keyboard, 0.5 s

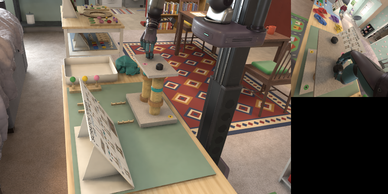R 61 462 1208, 0 100 0, -23 0 -97, 28, tips 14 26 124, 24 68 125, 6 69 125, -10 43 56, -22 42 51. Base. Camera 773, 4 51 86, 100 -8 0

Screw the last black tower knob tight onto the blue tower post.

> i1 e58 x15 thumb 2 0 -1
